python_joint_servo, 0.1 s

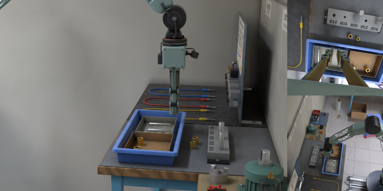R joints -3 45 92 1 42 2, 885 43 113, 3 1 -100, -1 -100 -1, 17. Torso joints 162. Camera 974 -1686 609, -11 96 -25, 99 12 1
arm.servo_j([-0.046, 0.788, 1.600, 0.018, 0.726, 0.037])
arm.gripper.move(0.017)
torso.move(0.162)

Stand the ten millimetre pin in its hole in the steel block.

arm.servo_j([-0.054, 0.837, 1.484, 0.035, 0.968, 0.030])
